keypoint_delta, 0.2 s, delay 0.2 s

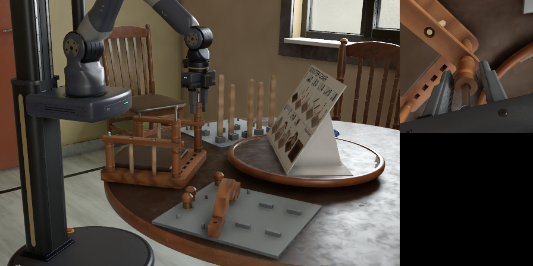R -2 363 1579, 0 100 0, 70 0 71, 35. Base. Camera 535, 0 27 96, 100 -1 0

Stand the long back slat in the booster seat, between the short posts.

R500459502 B500500500
